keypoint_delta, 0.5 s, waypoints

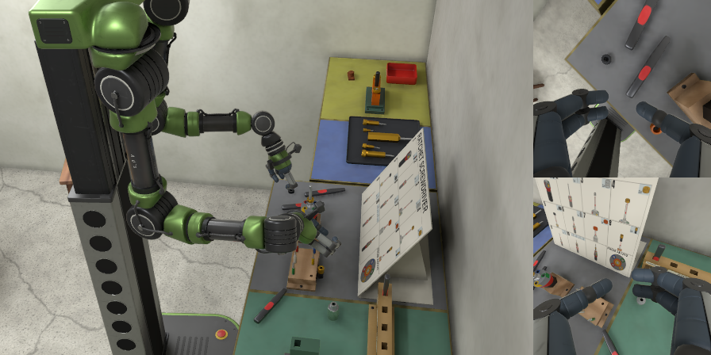R 146 1121 1155, 71 64 29, 38 0 -93, 23, tips 0 -21 130, 12 20 130, -12 20 130. L 34 1282 1578, 12 98 15, 54 7 -84, 33, tips 0 26 129, 12 -25 131, -12 -24 130. Base. Camera 2223, -1 62 78, 100 2 0

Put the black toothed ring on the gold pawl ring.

R500500500t500500500i500500500m500500500 L555553572455508496436496490t500500500i500500500m500500500 B500500500
